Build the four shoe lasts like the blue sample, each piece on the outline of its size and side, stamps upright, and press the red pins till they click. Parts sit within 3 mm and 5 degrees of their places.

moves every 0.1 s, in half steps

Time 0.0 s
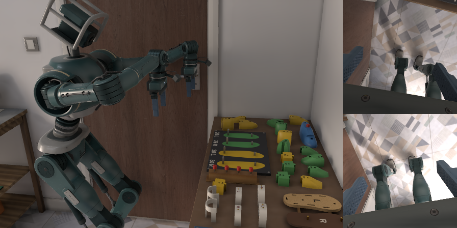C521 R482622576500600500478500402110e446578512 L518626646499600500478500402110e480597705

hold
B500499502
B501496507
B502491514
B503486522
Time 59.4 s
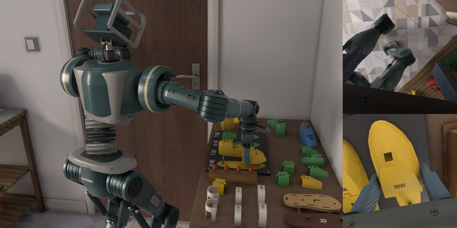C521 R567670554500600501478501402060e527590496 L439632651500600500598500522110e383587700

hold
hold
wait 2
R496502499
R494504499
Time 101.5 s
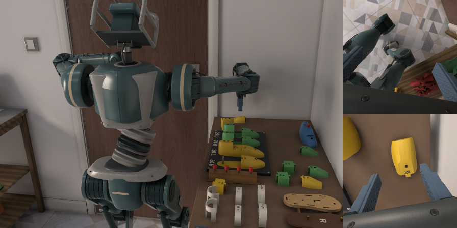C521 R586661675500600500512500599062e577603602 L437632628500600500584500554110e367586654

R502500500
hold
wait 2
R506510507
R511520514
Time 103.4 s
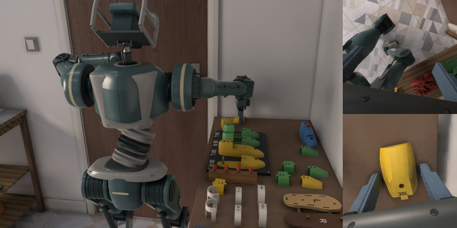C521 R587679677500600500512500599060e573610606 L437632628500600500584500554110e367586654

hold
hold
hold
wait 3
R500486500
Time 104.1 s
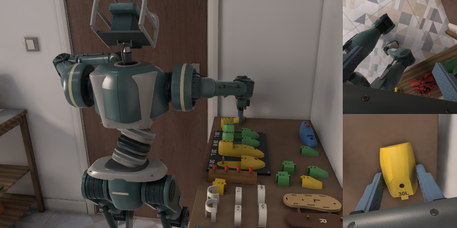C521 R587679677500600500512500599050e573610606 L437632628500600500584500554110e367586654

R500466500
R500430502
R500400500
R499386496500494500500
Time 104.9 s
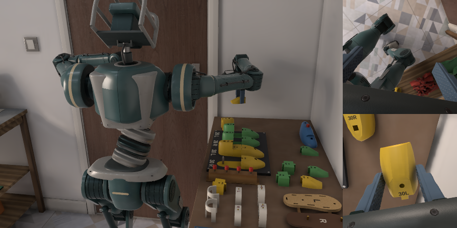C521 R584649671501600500477500597050e580599598 L437632628500600500584500554110e367586654

R471496443500410500500
R469502441500408500500
R469500443500408500500
R470498447500412500500
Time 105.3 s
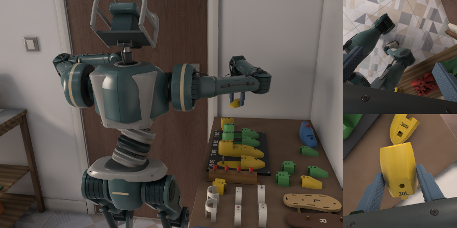C521 R578649659501600501422500563050e585599586 L437632628500600500584500554110e367586654

R473500453500422500500
R482502465500444500500
R490500482500470500500
R496500493498488500500
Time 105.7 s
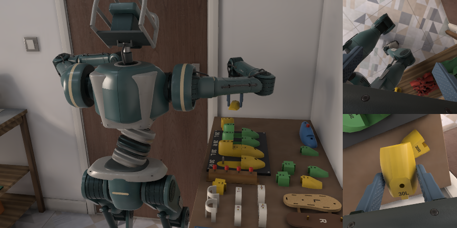C521 R574649653501600501405500532050e587598580 L437632628500600500584500554110e367586654

hold
hold
hold
B500500496
B500500483
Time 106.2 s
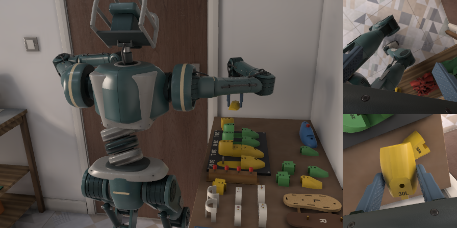C521 R574649653501600500405500532050e587598580 L437632628500600500584500554110e367586655

B500501466
B500501449
B500501438
B500501432
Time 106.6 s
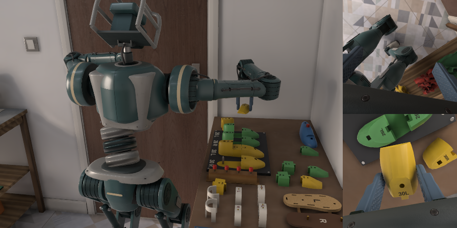C521 R585649636501600500410501544050e588598562 L446632629500600500590500543110e380586665

B500501433
B501501438
B501501451
B500501467
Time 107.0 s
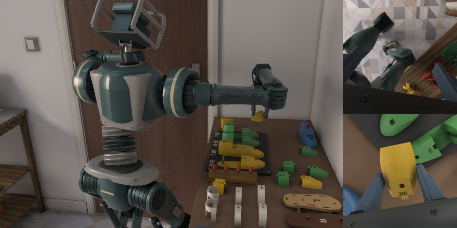C521 R596649611501600500420500560050e586598538 L458632630500600500597500526110e399586677

B500501485
hold
hold
hold
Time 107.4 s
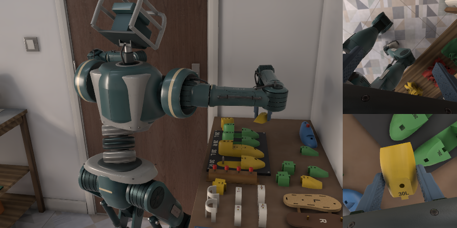C521 R597649608501600500421500562050e585598535 L459632630500600500597500523110e402586678

hold
R497500497500494500500
R492500493500484500500
R480502482500464500500
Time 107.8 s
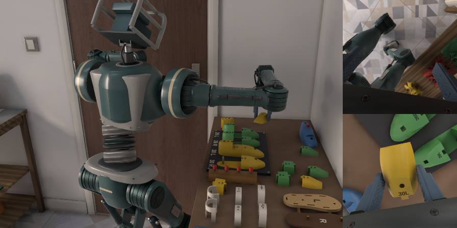C521 R597649607501600500418501558050e585598534 L459632630500600500597500523110e402586678

R469504472500444500500
R461504463500426500500
R456504458500418500500
R454504457500412500500
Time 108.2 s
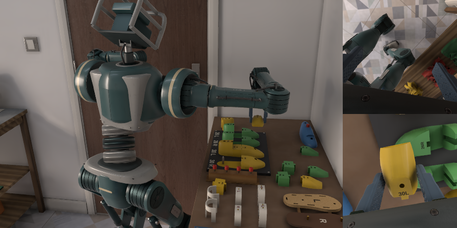C521 R589650600501600500401501512050e584598526 L459632630500600500597500523110e402586678

R454504457500412500500
R456504456498414502500
R456504456498412500500
R456504456500412500500
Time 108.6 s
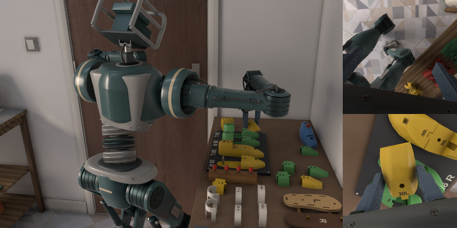C521 R579651591500600500413500451050e581597517 L459632630500600500597500523110e402586678

R454504457500412500500
R454504457500414500500
R457504460500418500500
R464506467498432500500
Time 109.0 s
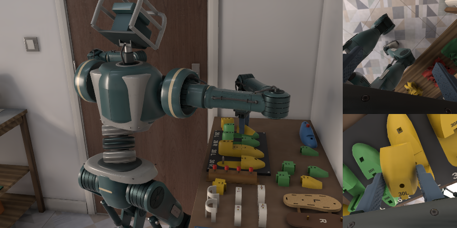C521 R570652583501600501458501409050e578595508 L459632630500600500597500523110e402586678

R474510475498448500500
R486520485498470500500
R494530493500488500500
R498528500
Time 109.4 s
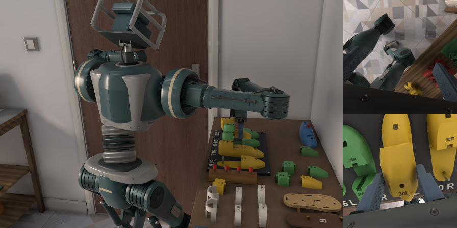C521 R566656579500600500482500402050e577594506 L459632630500600500597500523110e402586678

R500518502
R500508500
hold
hold
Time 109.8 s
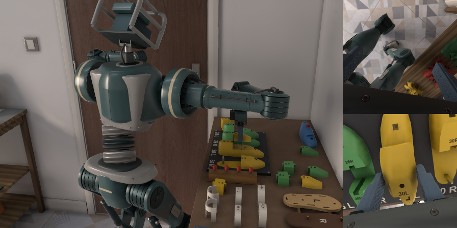C521 R566658579500600500482500402050e577594506 L459632630500600500597500523110e402586678

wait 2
R498504500500498500500
R496508501
R494510501
R496510501
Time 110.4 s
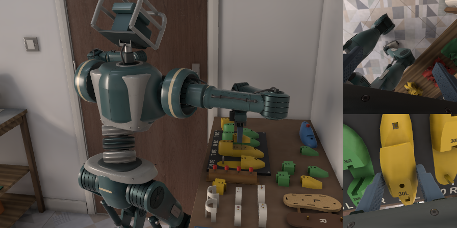C521 R565660579500600500483500402050e577595506 L459632630500600500597500523110e402586678

R498514500
R500518500
R500520500
R498522500
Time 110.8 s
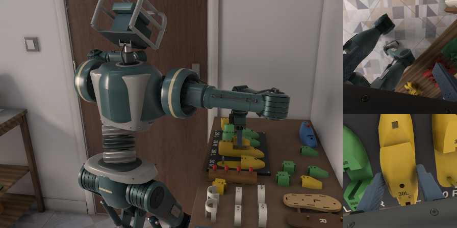C521 R565663579500600500483500402050e577595507 L459632630500600500597500523110e402586678

R498522500
R498520500
R498516500
R498512500
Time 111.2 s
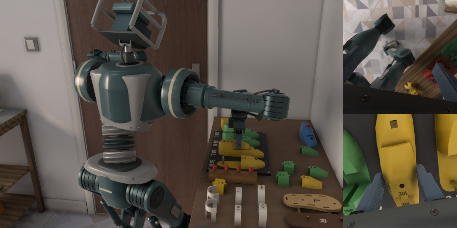C521 R564667579500600500483500402050e578596508 L459632630500600500597500523110e402586678

hold
R500502500
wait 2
R500502500500500500510
hold
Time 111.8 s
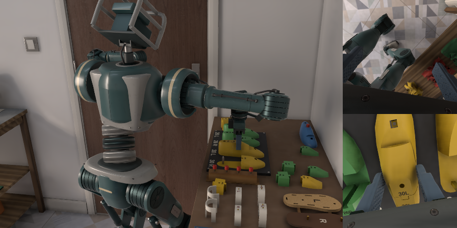C521 R564668579500600500483500402051e578596508 L459632630500600500597500523110e402586678

hold
hold
hold
hold
R500486500
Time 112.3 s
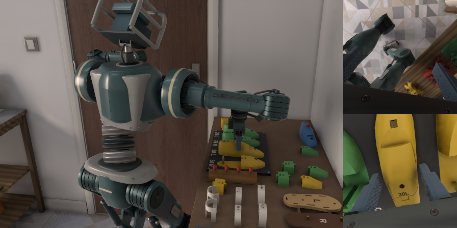C521 R564668579500600500483500402060e578597508 L459632630500600500597500523110e402586678

R500468500
R502438500
R509422494500498500507
R527436476
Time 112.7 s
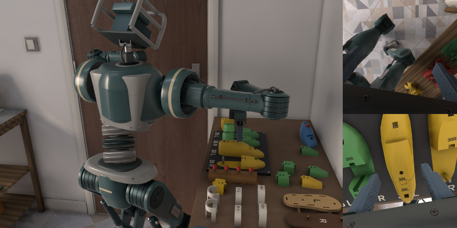C521 R566655578501600500483500401067e577594506 L459632630500600500597500523110e402586678

R549466453
R570488428e451480427 Le502500500
R581498409500498500500e440484423
R581500399500496500500
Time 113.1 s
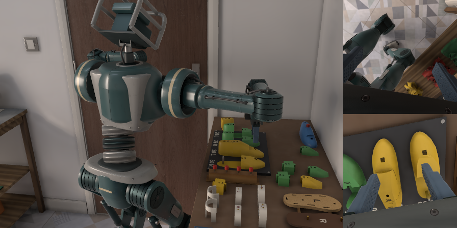C521 R580653563500600500484500401067e567590492 L459632630500600500597500523110e402586678

R575502390
R565504386500498500500
R556512382500498500500
R545526384500496500500e440488458
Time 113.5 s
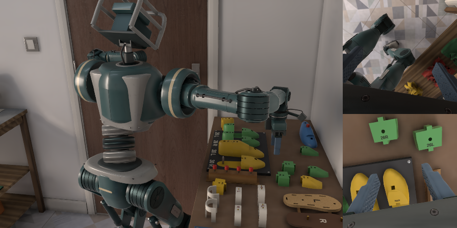C521 R593654538500600501486501401067e553585479 L459632630500600500597500523110e402586678

R535538394e452496469
R521534428
R512524459
R503512485
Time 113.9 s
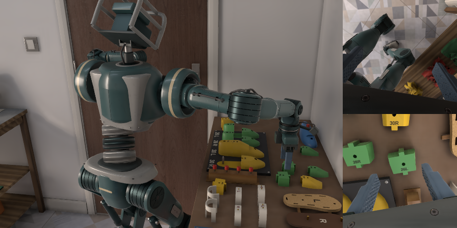C521 R596661525500600501487501401067e546584475 L459632630500600500597500523110e402586678

R499504494498500500500
R500500500
hold
hold
hold
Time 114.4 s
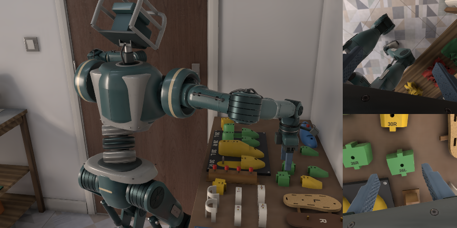C521 R596661525500600500487500401067e546584475 L459632630500600500597500523110e402586678

R494510499
R491520498
R493524497
R496526499498502500500
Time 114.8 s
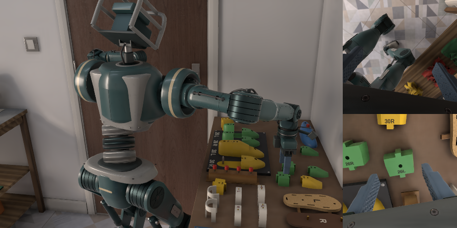C521 R595665524499600500487500401067e546584475 L459632630500600500597500523110e402586678

R498538500
R500548500e516508509
R500550500e516512509
R500546500e514512507
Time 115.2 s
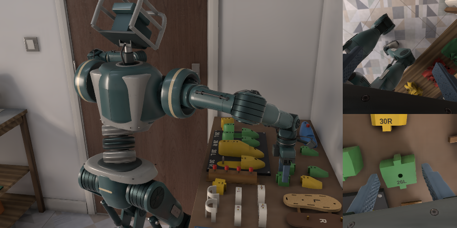C521 R595674524499600499486499401067e549585477 L459632630500600500597500523110e402586678

R500536500
R502524500
R500512500
hold
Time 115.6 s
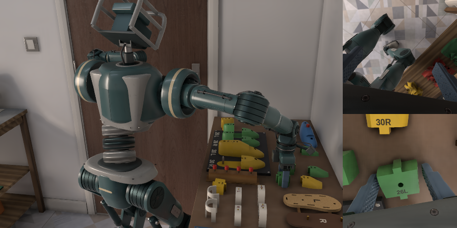C521 R595679524499600499486499401067e551586478 L459632630500600500597500523110e402586678

hold
R500500500500500500474
hold
hold
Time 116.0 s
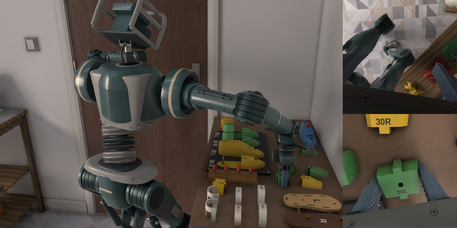C521 R595679524499600499486499401055e551586478 L459632630500600500597500523110e402586678

hold
hold
hold
R500486500
R500468500
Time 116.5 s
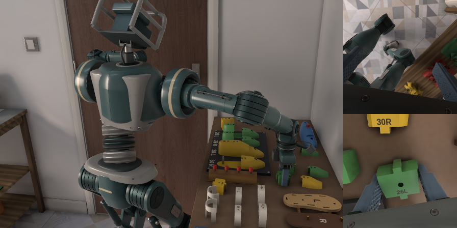C521 R595677524499600499486499401054e551586478 L459632630500600500597500523110e402586678

R500436500
R500410502
R497398507e470492482
R494406518
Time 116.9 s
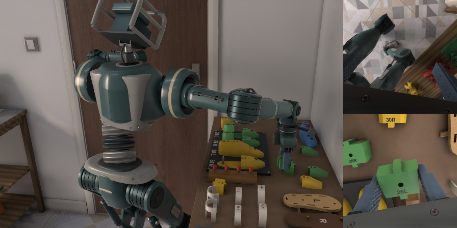C521 R595659525500600499486499401054e546584475 L459632630500600500597500523110e402586678

R488432548
R480464580
R476488607
R473498622502502500500
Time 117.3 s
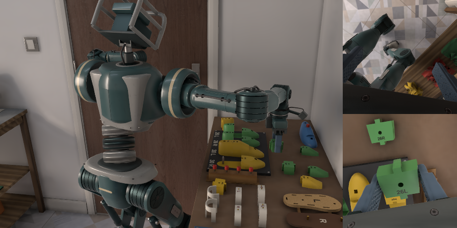C521 R591652543500600499486499401054e552584479 L459632630500600500597500523110e402586678

R470502627
R469500630
R469500630
R470500629500502500500
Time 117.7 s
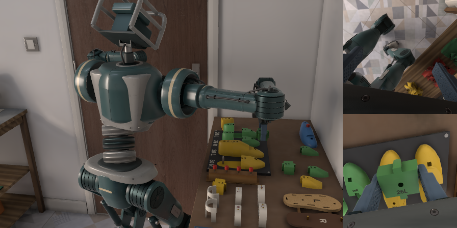C521 R585652570500600499485499401054e569590495 L459632630500600500597500523110e402586678

R470500629
R469500630
R469498630502502500500e547528625
R468498628
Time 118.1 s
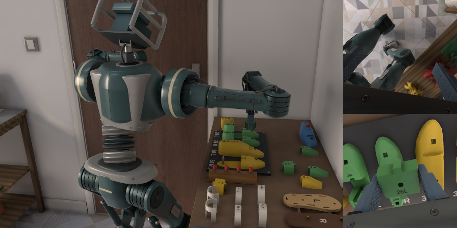C521 R579652597500600499483499401054e582598520 L459632630500600500597500523110e402586678

R470498627
R469502623
R472504608502502500500
R480508586
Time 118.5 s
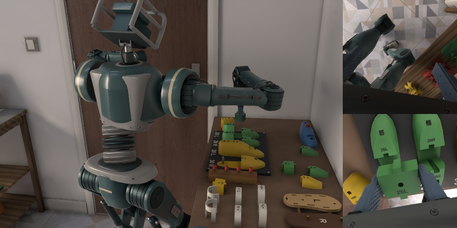C521 R573652621500600499482499402054e585602546 L459632630500600500597500523110e402586678

R489522554
R495534524
R499534504
R500522500
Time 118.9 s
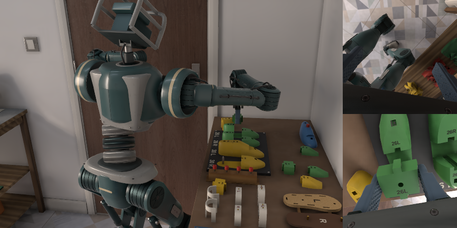C521 R572658626500600500482500402054e584604553 L459632630500600500597500523110e402586678

R500510500
hold
hold
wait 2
R505502497
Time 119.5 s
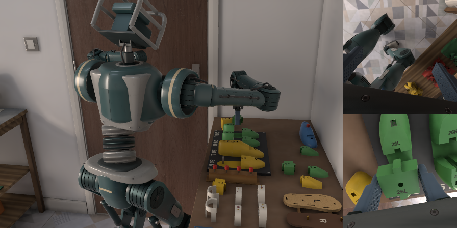C521 R573659626500600500482500402054e584605553 L459632630500600500597500523110e402586678

R509504496498502500500
R510506498
R504508499
R502512500
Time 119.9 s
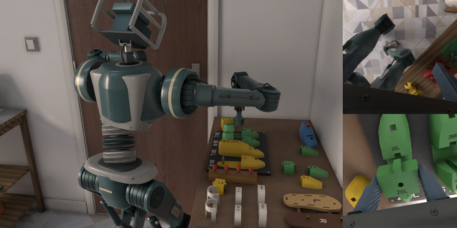C521 R574661625500600499482499402054e584605552 L459632630500600500597500523110e402586678

R500516500
R498520500
R496524501
R496524501
